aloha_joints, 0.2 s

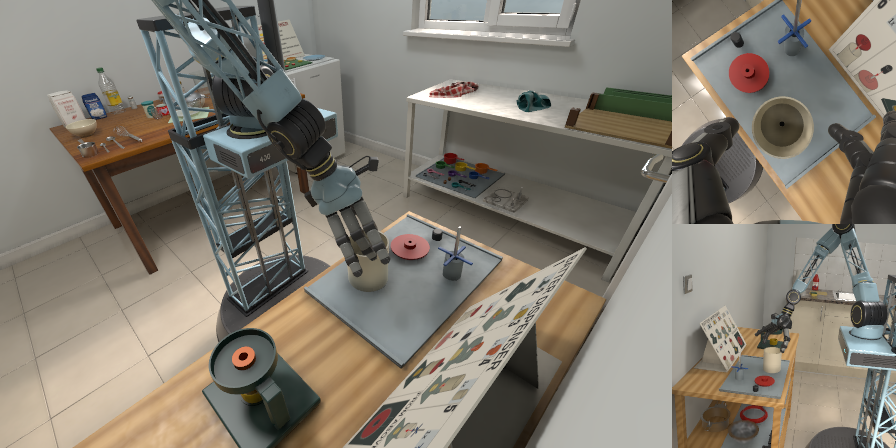R joints 69 35 55 140 -24 9 44, 525 -57 938, 30 32 -90, 74 -67 0, 123, tips 0 -74 176, 30 125 157, 0 73 178, -30 125 157. Torso joints 526. Camera 935 -530 1418, -59 55 -59, 72 69 -7
[1.200, 0.604, 0.958, 2.446, -0.421, 0.155, 0.772, 0.81, 0.000, -0.074, 0.176, 0.030, 0.125, 0.157, 0.000, 0.073, 0.178, -0.030, 0.125, 0.157, 0.526]

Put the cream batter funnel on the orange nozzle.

[1.188, 0.607, 0.944, 2.446, -0.424, 0.146, 0.772, 0.80, 0.000, -0.072, 0.176, 0.030, 0.125, 0.157, 0.000, 0.071, 0.178, -0.030, 0.125, 0.157, 0.526]
